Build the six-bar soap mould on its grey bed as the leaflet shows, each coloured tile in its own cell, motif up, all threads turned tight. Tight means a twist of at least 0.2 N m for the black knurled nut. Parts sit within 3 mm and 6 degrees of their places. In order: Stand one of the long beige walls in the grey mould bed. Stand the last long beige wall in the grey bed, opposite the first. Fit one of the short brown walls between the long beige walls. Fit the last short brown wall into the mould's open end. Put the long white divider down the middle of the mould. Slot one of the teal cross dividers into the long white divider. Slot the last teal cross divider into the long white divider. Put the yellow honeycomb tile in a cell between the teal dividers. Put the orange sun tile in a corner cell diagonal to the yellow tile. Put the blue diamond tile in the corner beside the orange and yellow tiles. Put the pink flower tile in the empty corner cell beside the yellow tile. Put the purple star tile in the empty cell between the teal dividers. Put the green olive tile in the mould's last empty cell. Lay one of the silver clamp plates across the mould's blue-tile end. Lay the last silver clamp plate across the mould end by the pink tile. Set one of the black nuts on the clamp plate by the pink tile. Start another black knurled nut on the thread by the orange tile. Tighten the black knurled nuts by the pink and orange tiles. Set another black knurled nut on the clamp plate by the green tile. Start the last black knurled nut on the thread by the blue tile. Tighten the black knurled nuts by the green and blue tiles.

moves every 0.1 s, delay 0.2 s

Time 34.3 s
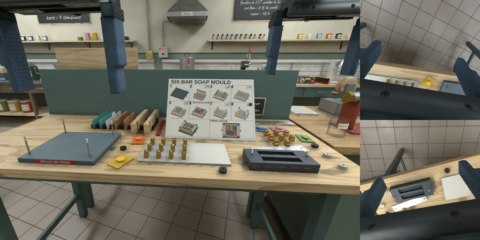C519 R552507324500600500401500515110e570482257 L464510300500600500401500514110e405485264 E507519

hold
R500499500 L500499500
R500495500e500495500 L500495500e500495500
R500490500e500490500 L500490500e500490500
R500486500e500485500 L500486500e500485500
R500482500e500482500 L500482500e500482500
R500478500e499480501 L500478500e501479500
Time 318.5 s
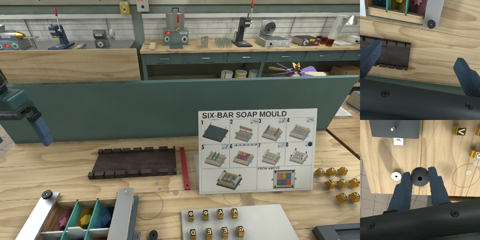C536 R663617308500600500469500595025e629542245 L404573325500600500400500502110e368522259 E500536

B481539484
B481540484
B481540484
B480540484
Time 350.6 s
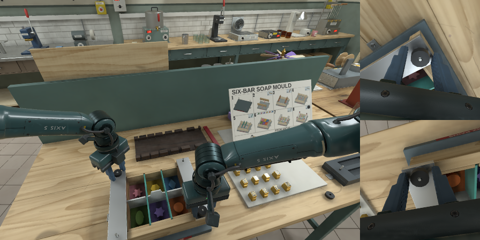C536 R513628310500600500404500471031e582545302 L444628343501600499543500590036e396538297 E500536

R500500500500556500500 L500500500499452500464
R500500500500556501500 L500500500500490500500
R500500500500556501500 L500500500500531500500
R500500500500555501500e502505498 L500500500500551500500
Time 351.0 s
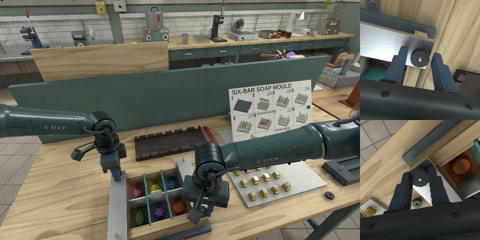C536 R513628310500600500405500530024e583548301 L444628343501600499466501594032e396537297 E500536

R500500500500555501500 L500500500500554500500
R500500500500556500500 L500500500500555500500
R500500500500556500500 L500500500500555500500
R500500500500555500500 L500500500501555500500e500499500
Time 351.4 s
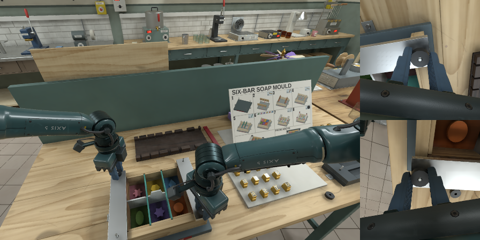C536 R513628310500600500458500591024e584551300 L444628343501600499525501597025e396538297 E500536

R500500500500555500500 L500500500501554500500
R500500500501555500500 L500500500500554500500
R500500500501556500500 L500500500500555500500
R500500500500556500500e501506498 L500500500500555500500
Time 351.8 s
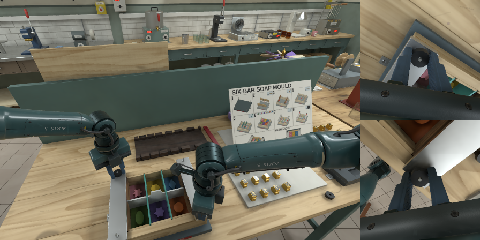C536 R513628310500600499538501593024e585555299 L444628343500600500588500548025e396538297 E500536

R500500500500556500500 L500500500500555500500
R500500500501556500500 L500500500500555500500
R500500500500556500500 L500500500500555500500
R500500500500556500500 L500500500500554500500e500499500
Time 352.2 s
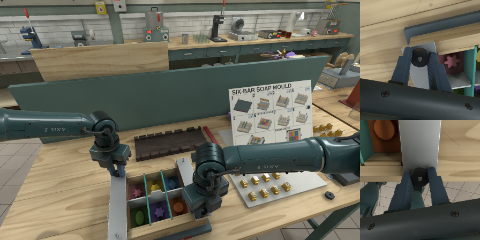C536 R513629310500600499593500536024e585558298 L444628343500600500595499470024e395540296 E500536

R500500500500553500500 L500500500500555500500
R500500500500534500500 L500500500500555500500
R500500500500514500500 L500500500500555499500
L500500500500555499500
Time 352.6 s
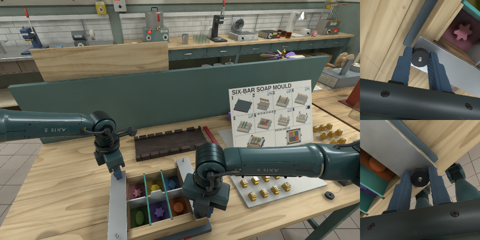C536 R513628310500600500591500458026e586563297 L444628343500600499543499410024e395540296 E500536

L500500500500555500500e500499500
L500500500500555500500
L500500500500555500500
L500500500500554500500
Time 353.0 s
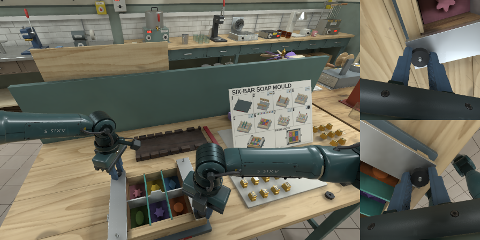C536 R513628310500600500585500448026e586563297 L444628343501600499464500407024e394541296 E500536

L500500500500555500500
L500500500500555500500e500499500
L500500500500552499500
L500500500500533500500
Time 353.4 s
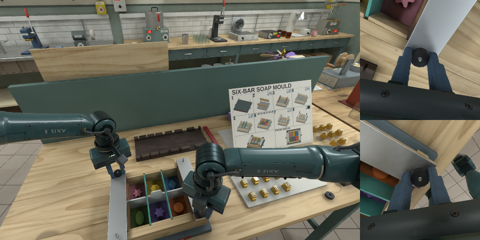C536 R513628310500600500585500447026e586563297 L444628343500600499408500461024e394542296 E500536

L500500499500514500500
hold
hold
R500500500500522500500
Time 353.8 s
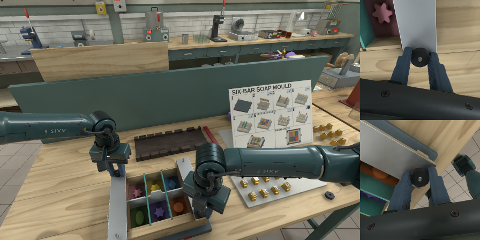C536 R513628310500600500585500447026e586563297 L444628343501600499400501509025e394542296 E500536

R500500500500541500500e500505498
R500500500500532500500
hold
hold
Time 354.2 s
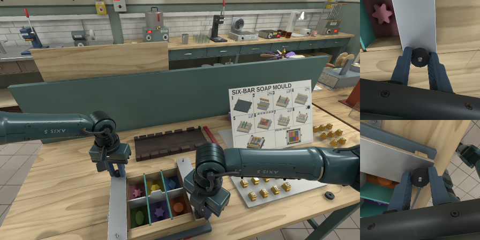C536 R513628310500600500566500425025e586564296 L444628343501600499400501509025e394542296 E500536

hold
R500500500500518500500
R500500500500533500500
R500500500500525500500
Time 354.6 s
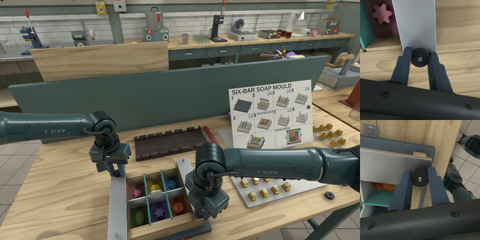C536 R513628310500600500559500419024e586565296 L444628343501600499400501509025e394542296 E500536

R499500500500510500500
hold
hold
L500500500500513500500
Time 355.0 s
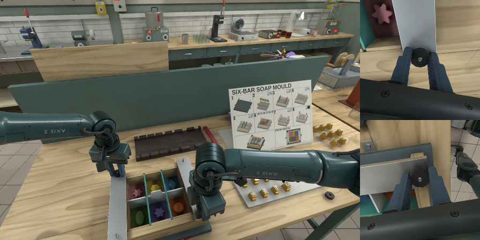C536 R513628310500600499531499405026e586567295 L444628343501600499400501509025e394542296 E500536

L500500500500523500500
L500500500500518500500
L500500500500508500500
hold
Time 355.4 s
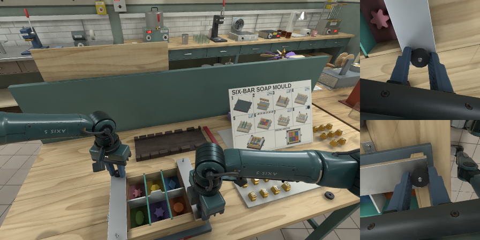C536 R513628310500600499530499405026e586567296 L444628343500600499403501525026e394542296 E500536

hold
L500500500500500500510
hold
hold
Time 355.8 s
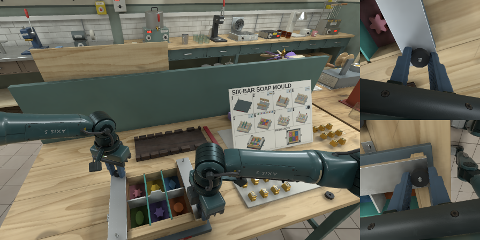C536 R513628310500600500530499405026e586567295 L444628343500600499405501532026e394542296 E500536

hold
R499500500500500500510
L500496500
R500499500 L500490500
